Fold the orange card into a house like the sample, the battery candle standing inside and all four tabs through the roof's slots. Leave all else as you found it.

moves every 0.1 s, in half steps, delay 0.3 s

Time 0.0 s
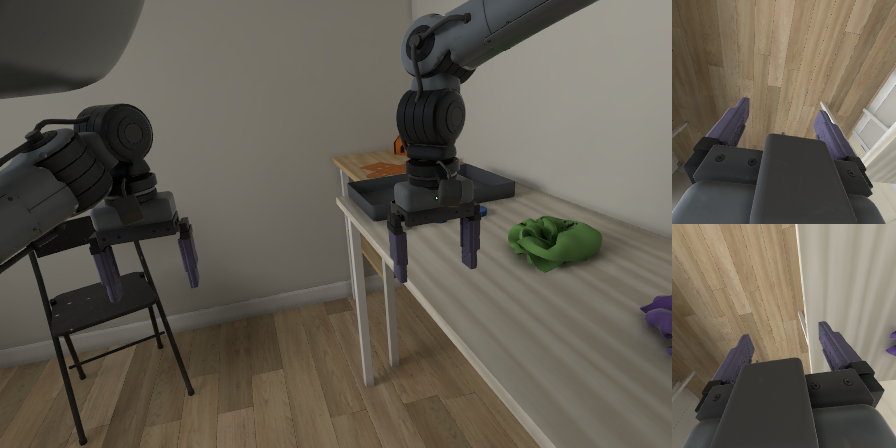C520 R528574394500600500598500521094e577476348 L429568389500600500598500521094e394542310

hold
R500496500 L500496500
R500484500e500484500 L500484500e500484500
R500468500e500466500 L500468500e500466500
R501456502e500456500 L501454502e501458502
R501450502e502456499 L500450500e502458503
R500452500e502458499 L500452500e501458502
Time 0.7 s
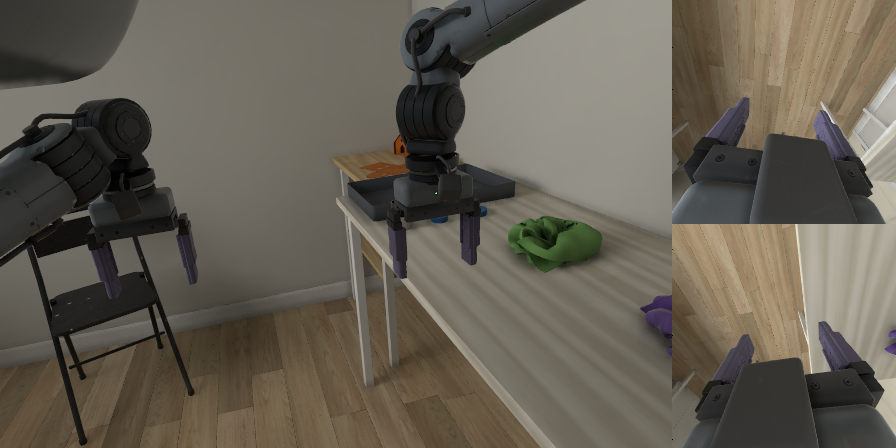C520 R527570394500600500598500521094e577472348 L429564388500600501598500521094e394538310

R499458498e500458500 L500458500e500458500
R499460498e500460500 L500460500e500460500
R500462500e500462500 L500462500e500460500
R500462500e500460500 L500462500e500460500
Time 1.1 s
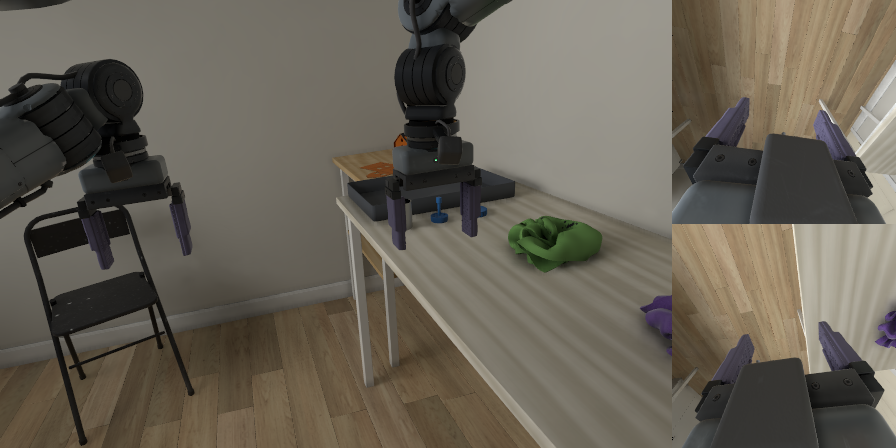C520 R528559394500600500598500521094e577462348 L429553389500600501598500521094e394529310

R498464501e498460501 L500464500e499460498
R500474500e498466501 L500474500e498462497
hold
R500498500
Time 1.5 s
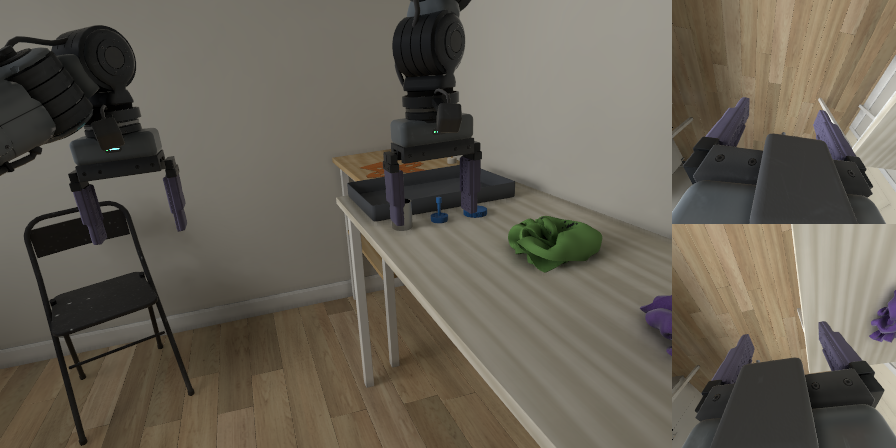C520 R527550394500600500598500521094e577453348 L429545389500600501598500521094e394520310

hold
hold
hold
hold
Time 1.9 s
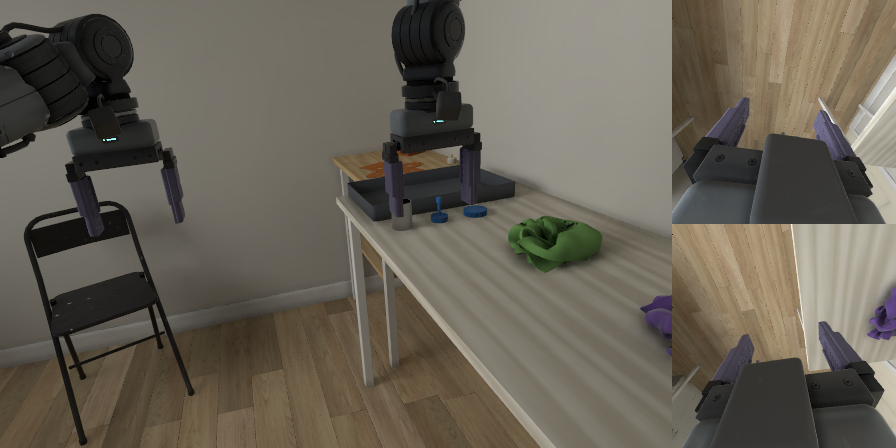C520 R527549394500600500598500521094e577451348 L429544388500600500598500521094e394517310

L499500506503502500500
L500502516510504503500
L502506529518508506500
L506512543527514509500
L508516555533520509500
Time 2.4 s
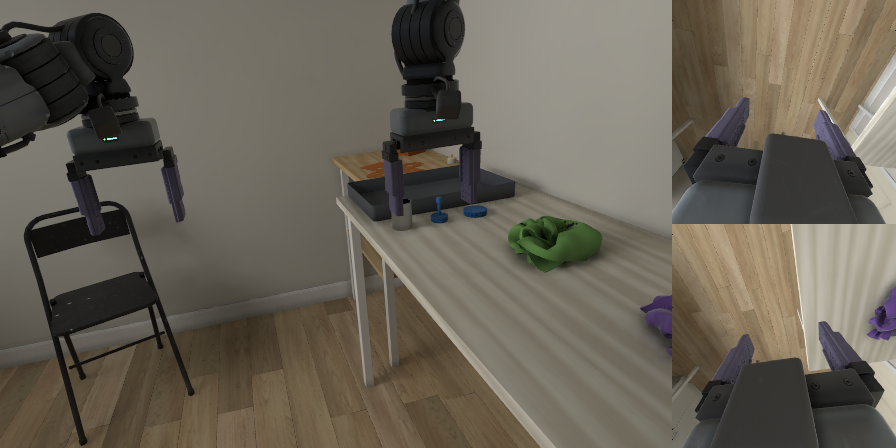C520 R528549394500600500598500521094e577451348 L429544391499600506598500519094e392517311

L509520557537526509500
L512528554539532507500
L510538545537536504500
L506550533531540504500e412476531
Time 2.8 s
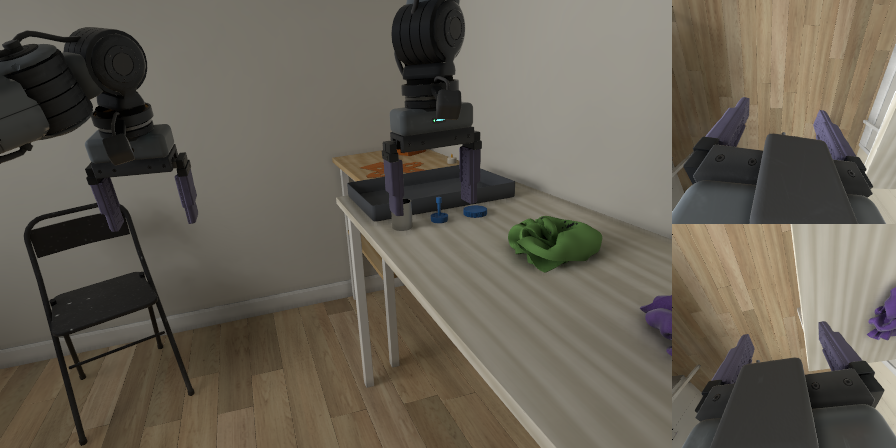C520 R528549394500600500598500521094e577451348 L431547401495596528600504505094e381516316

L497564518524542501500e407468533
L480576501514542499500e406464526
L462586481504540499500e410462518
L445588467496536498500e414458514
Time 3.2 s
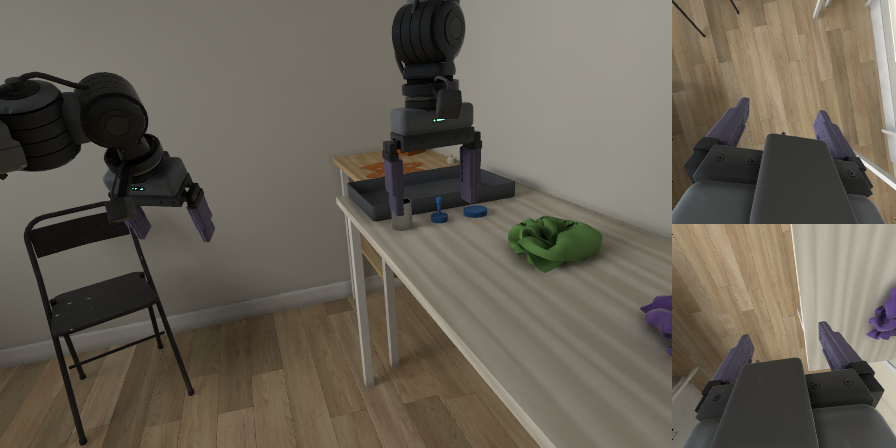C520 R528549394500600500598500521094e577451348 L432558409503586550597510478094e362511323

L432584457490530497500e421456509
R500500500 L422576450485524497500e431456506
L422564450482518499500e441460503
L430548456483512498500e454468503
